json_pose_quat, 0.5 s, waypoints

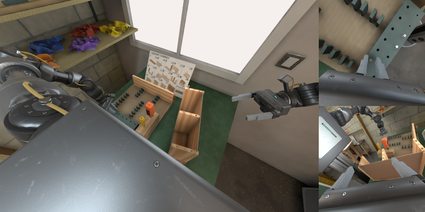R 501 -106 396, -54 77 -34, 84 47 -27, 110. L 280 569 74, 12 -28 -95, -91 -41 0, 22. Base. Head 34 55. Camera 109 40 760, 47 32 -82, 56 -83 0
{"right": {"position": [0.501, -0.106, 0.396], "rotation": [0.541, -0.481, -0.664, -0.187], "gripper": 0.110}, "left": {"position": [0.280, 0.569, 0.074], "rotation": [0.085, 0.829, -0.538, 0.129], "gripper": 0.022}, "base": [0.000, 0.000, 0.000], "head": [0.591, 0.966]}

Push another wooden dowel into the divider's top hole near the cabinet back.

{"right": {"position": [0.502, -0.105, 0.396]}, "left": {"position": [0.278, 0.572, 0.062], "rotation": [0.081, 0.830, -0.535, 0.132]}, "base": [0.000, 0.000, -0.001]}
